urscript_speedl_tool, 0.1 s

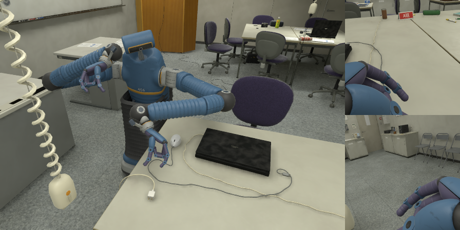R -344 420 931, 17 62 -76, -96 -5 -26, 35, tips 15 4 144, 15 74 142, 6 35 80, -9 32 69. L -70 668 726, -11 77 -63, -99 0 17, 35, tips 15 -4 144, 15 -74 142, 6 -35 80, -9 -31 70. Camera 1525, 1 51 86, 100 -1 0

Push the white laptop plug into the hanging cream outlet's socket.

speedl(in_tool([-0.030, -0.025, 0.065, -0.07, -0.52, 0.22]), a=5) # right
rq_move(180) # right
set_thumb([0.000, 0.000, 0.000]) # right
set_index([-0.002, 0.025, 0.007]) # right
set_middle([0.000, 0.000, 0.000]) # right
set_ring([0.000, -0.012, -0.001]) # right
speedl(in_tool([-0.032, 0.006, 0.148, 0.00, 0.00, 0.00]), a=5) # left
rq_move(179) # left
set_thumb([-0.003, -0.011, 0.003]) # left
set_index([-0.002, -0.026, 0.007]) # left
set_middle([-0.001, -0.012, 0.003]) # left
set_ring([0.000, 0.000, -0.009]) # left
